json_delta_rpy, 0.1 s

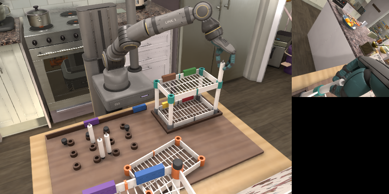R 536 282 240, -3 -4 -100, 87 50 -4, 8, tips 14 26 104, 19 46 106, 4 48 105. Base. Camera 1136 -308 663, -75 33 -57, 43 90 -3

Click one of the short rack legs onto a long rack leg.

{"arm": {"position": {"x": -0.1, "y": 0.2, "z": 0.5}, "thumb": {"thumb_x": 0.0, "thumb_y": -4.0, "thumb_z": 1.0}, "index": {"index_x": 0.2, "index_y": 2.5, "index_z": 0.6}, "middle": {"middle_x": 0.1, "middle_y": 2.0, "middle_z": 0.5}}}
